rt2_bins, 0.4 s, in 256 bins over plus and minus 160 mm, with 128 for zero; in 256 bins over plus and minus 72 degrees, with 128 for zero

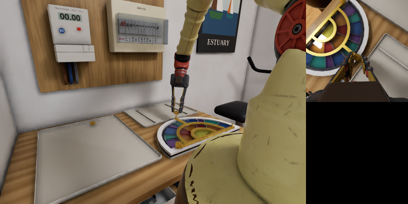R 464 -451 80, -12 34 -93, 94 33 0, 24. Base. Camera 92 251 361, 57 -76 -30, -80 -60 0

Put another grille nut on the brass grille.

0 128 129 125 128 128 128 226 128 128 128
